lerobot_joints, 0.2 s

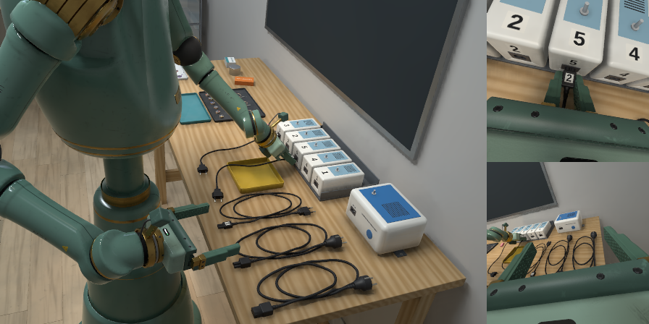R joints -41 14 22 104 -73 61 -124, 259 -309 269, 83 55 -11, 54 -84 -6, 110. L joints 14 20 -43 54 -19 -40 -81, 457 309 37, 65 25 -71, 36 -93 0, 19. Torso joints 579. Base. Camera 293 -958 859, 1 83 -56, 100 3 6
{"right_j1.pos": -40.8, "right_j2.pos": 13.6, "right_j3.pos": 22.4, "right_j4.pos": 104.5, "right_j5.pos": -72.5, "right_j6.pos": 61.0, "right_j7.pos": -123.8, "right_grip.pos": 100, "left_j1.pos": 14.2, "left_j2.pos": 19.9, "left_j3.pos": -42.9, "left_j4.pos": 53.8, "left_j5.pos": -19.3, "left_j6.pos": -39.7, "left_j7.pos": -80.8, "left_grip.pos": 17, "t1.pos": 578.5, "forward.pos": 0.0, "left.pos": 0.0, "turn_left.pos": 0.0}

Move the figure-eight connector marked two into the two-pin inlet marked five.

{"right_j1.pos": -40.6, "right_j2.pos": 13.7, "right_j3.pos": 22.1, "right_j4.pos": 104.6, "right_j5.pos": -72.8, "right_j6.pos": 60.6, "right_j7.pos": -123.2, "right_grip.pos": 100, "left_j1.pos": 16.5, "left_j2.pos": 19.1, "left_j3.pos": -43.2, "left_j4.pos": 49.9, "left_j5.pos": -20.0, "left_j6.pos": -37.5, "left_j7.pos": -80.9, "left_grip.pos": 0, "t1.pos": 578.4, "forward.pos": -0.1, "left.pos": -0.1, "turn_left.pos": 0.0}
